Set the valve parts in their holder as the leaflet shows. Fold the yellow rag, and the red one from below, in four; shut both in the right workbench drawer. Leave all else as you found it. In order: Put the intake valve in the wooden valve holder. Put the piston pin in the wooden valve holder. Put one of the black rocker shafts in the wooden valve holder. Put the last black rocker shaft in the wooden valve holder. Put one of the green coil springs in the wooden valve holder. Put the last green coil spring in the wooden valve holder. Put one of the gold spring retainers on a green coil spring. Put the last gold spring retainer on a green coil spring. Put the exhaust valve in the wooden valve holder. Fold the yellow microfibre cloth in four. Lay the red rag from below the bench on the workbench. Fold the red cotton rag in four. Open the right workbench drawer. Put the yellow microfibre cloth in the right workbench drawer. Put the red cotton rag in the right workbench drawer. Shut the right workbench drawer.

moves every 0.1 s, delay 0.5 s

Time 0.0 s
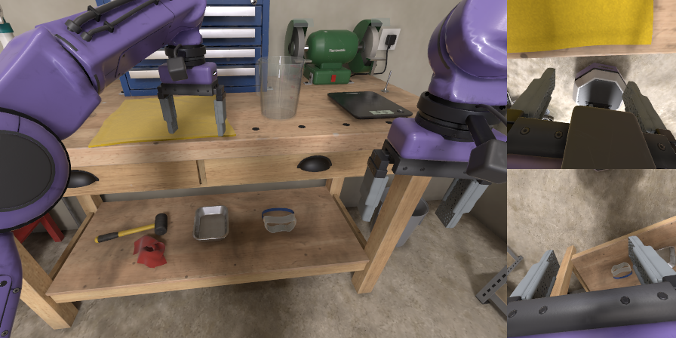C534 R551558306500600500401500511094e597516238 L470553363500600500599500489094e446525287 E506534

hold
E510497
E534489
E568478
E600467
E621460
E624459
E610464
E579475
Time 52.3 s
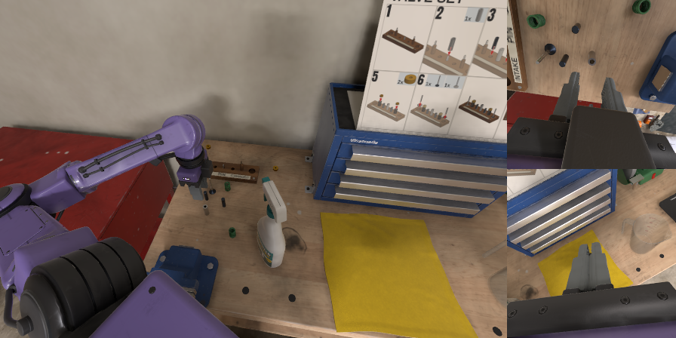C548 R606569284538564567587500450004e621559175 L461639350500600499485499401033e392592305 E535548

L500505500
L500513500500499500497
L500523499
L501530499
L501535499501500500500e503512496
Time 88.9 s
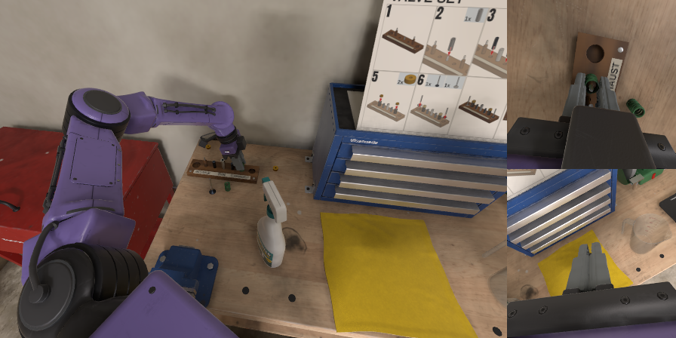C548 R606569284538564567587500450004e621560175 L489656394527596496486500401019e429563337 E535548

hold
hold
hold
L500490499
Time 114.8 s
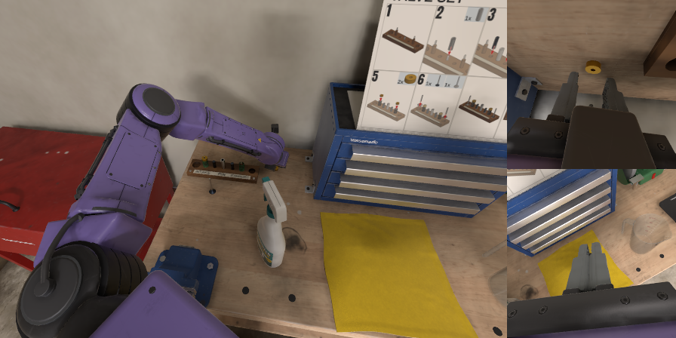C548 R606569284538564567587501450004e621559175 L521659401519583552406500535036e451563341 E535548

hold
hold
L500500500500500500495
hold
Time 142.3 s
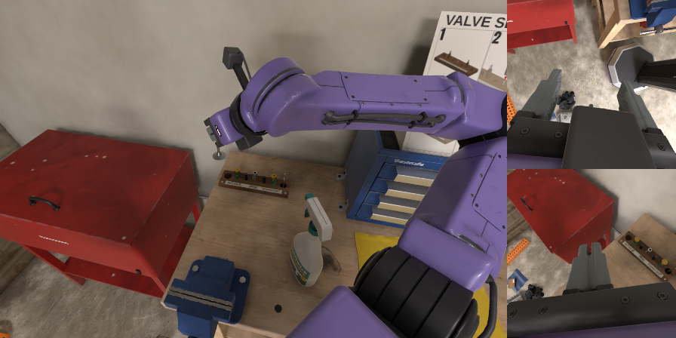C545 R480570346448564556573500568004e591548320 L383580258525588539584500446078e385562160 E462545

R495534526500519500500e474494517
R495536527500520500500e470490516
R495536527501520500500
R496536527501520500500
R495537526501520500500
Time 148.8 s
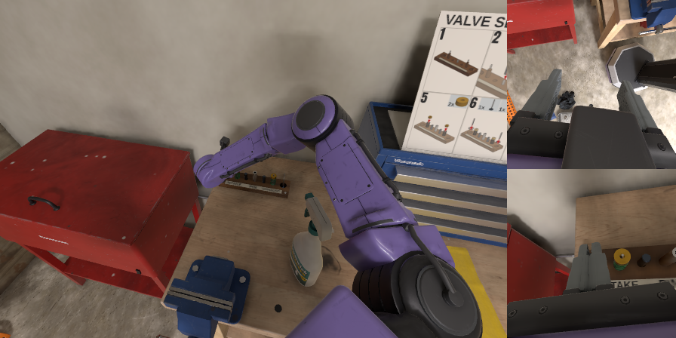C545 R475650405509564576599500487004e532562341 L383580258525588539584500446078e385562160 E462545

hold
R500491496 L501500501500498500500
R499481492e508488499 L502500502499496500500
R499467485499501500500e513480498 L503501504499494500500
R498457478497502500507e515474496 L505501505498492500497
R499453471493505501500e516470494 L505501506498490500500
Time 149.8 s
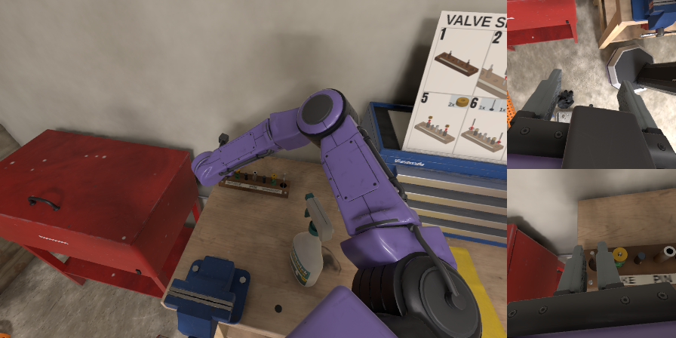C545 R475643402510565576599500487019e534559341 L384580259524589539586499450077e385561160 E462545

R499456459485510504504 L506501506498489500497
R500459461485511504500 L506501506498489500500
R500463463486512505500e507480490 L505501506498490500500e498498504
R500470469490516506500e503484491 L505501506498490500500
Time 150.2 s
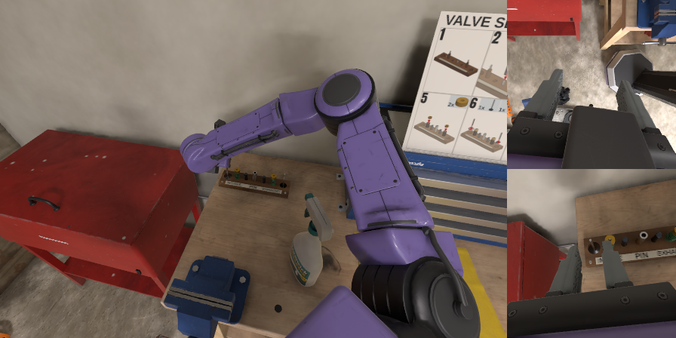C545 R474628391513573567598501480036e539550339 L385580261519590540592498460075e385560161 E462545

R500478475494520508500 L505502506498490500497
R499485480496522510500 L505502506498490500500
R500489483497523510503 L505501506498490500500
R500490483498523511500 L506501506499490500500
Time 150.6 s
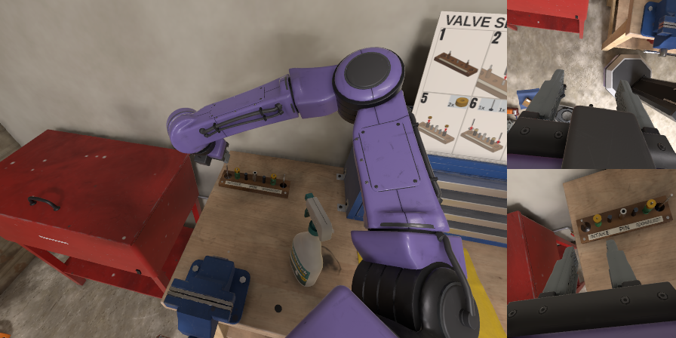C545 R474613376516585551594502467040e543539334 L388581263514591540596497473072e385558162 E462545

R500490484498523510500 L506501506499489500497
R500490483498523510500 L506501506498489500500
R500490484498523510500 L505501506498489500500
R500491483498523511500e505491493 L505501506498490500500
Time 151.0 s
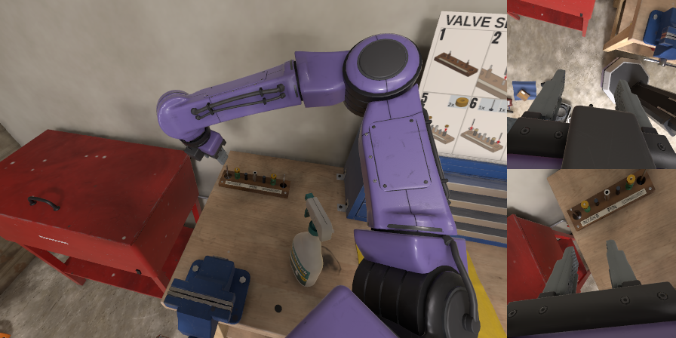C545 R474606369518589542584508446042e544534331 L389582265509592539599497485069e385556164 E462545

R500491484498523511500e506492494 L505501506498490500497
R500490484498523511500e506492493 L506501505498490500500
R500490484498523510500e506491492 L506501506498490500500
R499490484498523510500 L506501506498490500500
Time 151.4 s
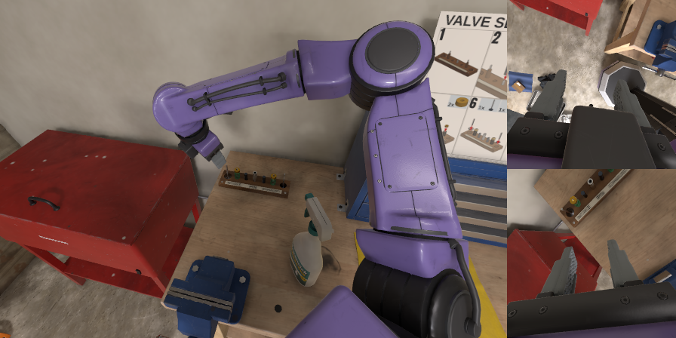C545 R474603363517592535565516426043e544530328 L391582267504593538600496497066e385553166 E462545

R499490483498523510503 L505501506498490500497
R498490484498523511500 L505501505498489500500
R499490484498523511500 L505501505498489500500
R499490484498523511500 L506501505499489500500
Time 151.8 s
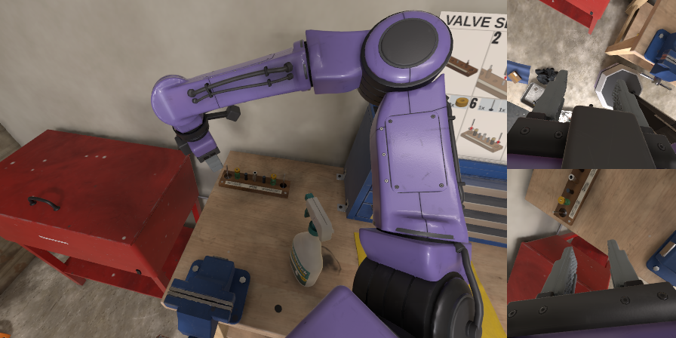C545 R474600358514595530541522412043e546527326 L393582269500593536600496509063e385549168 E462545

R499490484498522511500 L506501506499490500497
R499490485498522510500e510492491 L506501506498490500500
R499490484498522510500e510493491 L506501505498490500500
R499490485498523510500 L506501505498490500500
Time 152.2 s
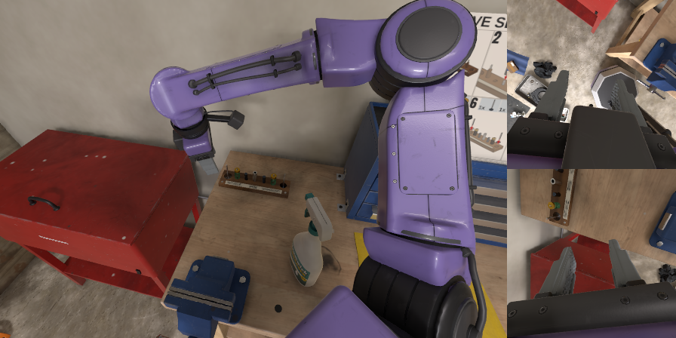C545 R474597353510596525517523404046e548524323 L394583271497594533598497520060e386546170 E462545

R499490485498523511503 L506502505498490500497
R499490484498523511500 L505502505498490500500
R499490484498523511500e511492489 L505501505498489500500
R499489484498523510500e513498495 L505501506498489500500
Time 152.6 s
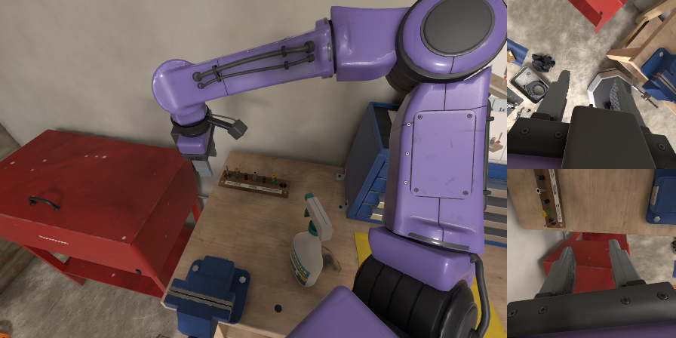C545 R473593347503598521486521403046e552520319 L396583273492595530595497533057e387540174 E462545

R498489485498523510500e516504502 L506501506498489500497
R499490486498522511500e517509506 L506501506498490500500
R499490487498522511500e517511507 L506501506499490500500
R499491487498520510500e515511507 L506501505499491500500
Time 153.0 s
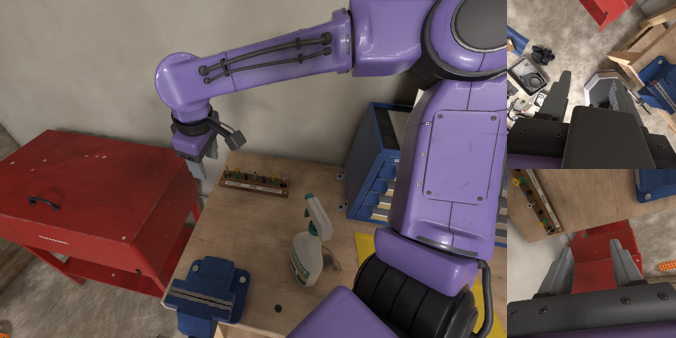C545 R473591343497598519462517409049e554518316 L398584274489596527591498542054e388537176 E462545

R499491488498518508500e512510506 L505501504499492500500
R499493490499514506500e509507505 L503500503499494500500
R499495493499510505500e506505504 L502500502499496499500
Re504503503
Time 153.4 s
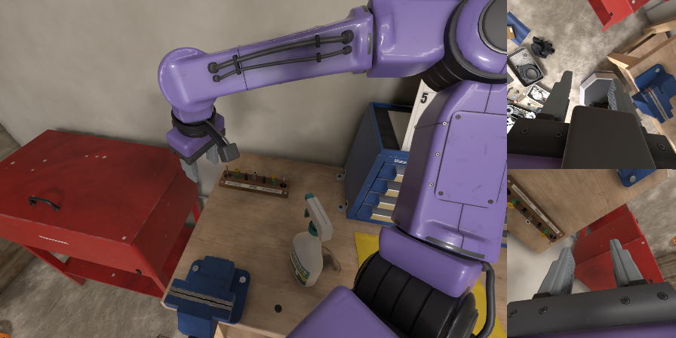C545 R473587338490598519438509422049e559518315 L400584276486596524585499553051e391532181 E462545

hold
R500500500500501500500 L500500500500499500500
L500500500
hold
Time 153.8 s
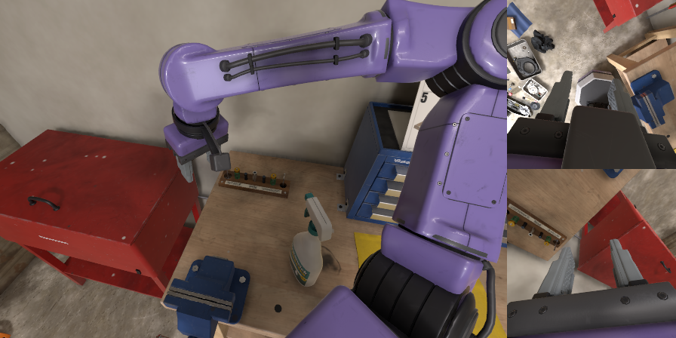C545 R472584334485597520423502436049e563521317 L401584278484596521580500560051e393529184 E462545

hold
B499500505
B495500516
B489500533
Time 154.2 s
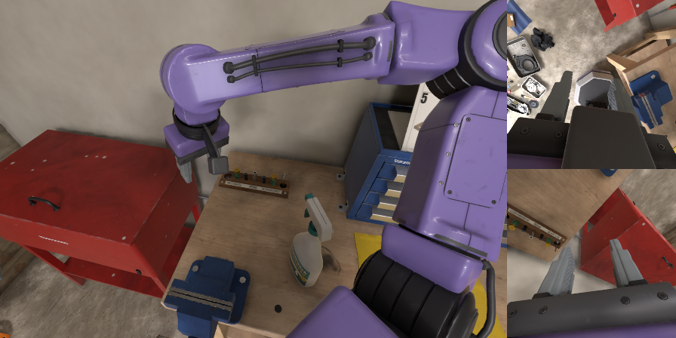C545 R472584334484597520421500438049e564522318 L401584278484597520579500562051e393528185 E462545

R499499497 L500499497 B484499549
L500499495 B481499563
L500499495 B478499570
B477499571
B478499568
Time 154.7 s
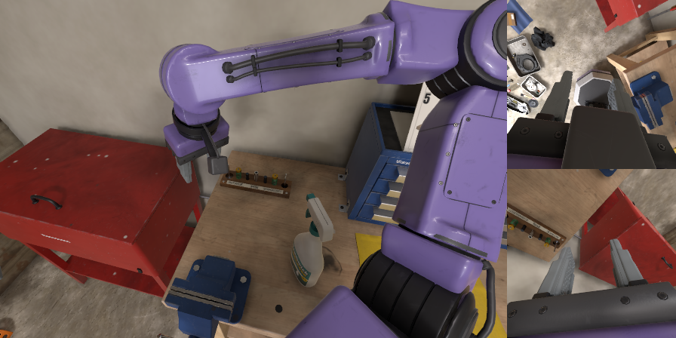C545 R472584333484597520421500438049e564522317 L401585278484597520579500562051e393528184 E462545

B481499561
B485499549
B490499533
B495500514
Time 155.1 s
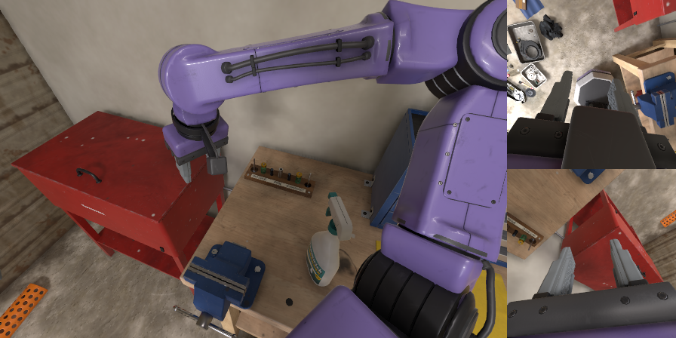C545 R472584333484597520421500438049e563522318 L401585278484597520579500562051e395528181 E462545

R501501503 L500501504 B493500502
B485500498
B472500499
B461500499
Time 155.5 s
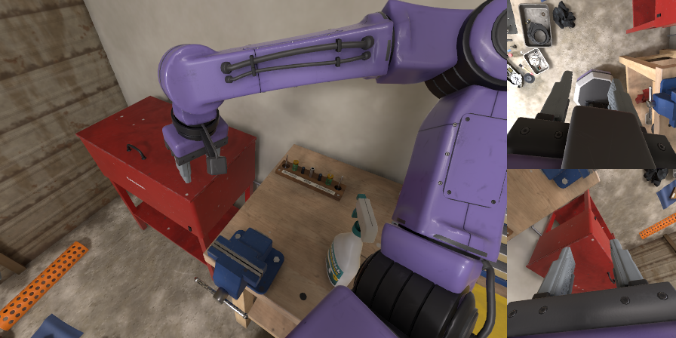C545 R472584334484597520421500438049e564522318 L401584278484597521579500562051e393528185 E462545

B450500499
B442500499
B436500500
B433500500
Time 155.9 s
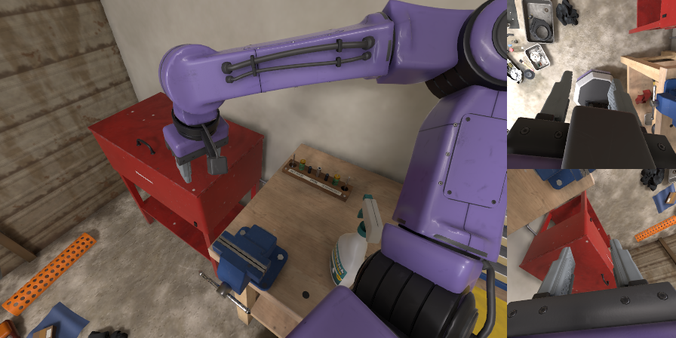C545 R472585333485597520421500439049e567522314 L402585277485597520579500562051e395528181 E462545

B432500499
B433500499
B436500499
B441500499
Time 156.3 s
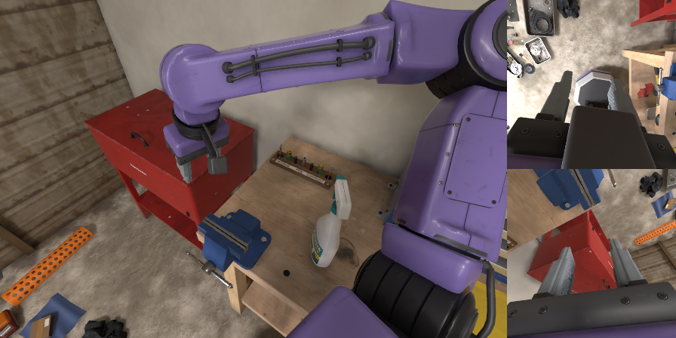C545 R472584334484597520421500438049e566522315 L401585278484597520579500562051e395528182 E462545

B450500499
B460500500
B472500500
B484500500
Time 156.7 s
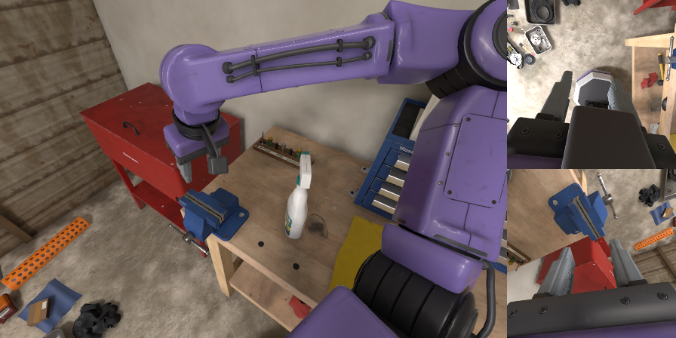C545 R472584334484597520421500438049e564522318 L401584278484597520579500562051e393528185 E462545

B494500498
B499500494
B501500486
B501500477
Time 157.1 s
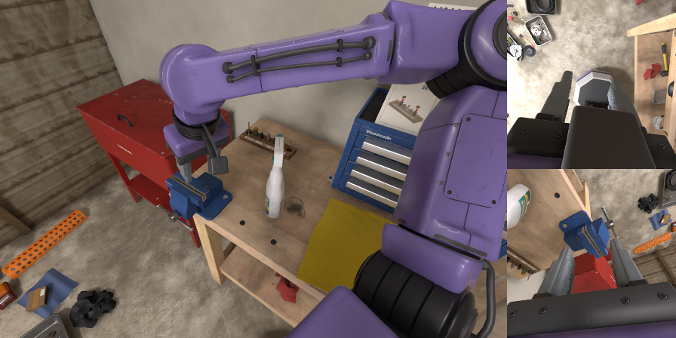C545 R472584334484597521421500438049e563522319 L401584278484596521579500562051e392528186 E462545

B500500468
B500500460
R502500500 L502499500 B500500453
R501500501 B500500446
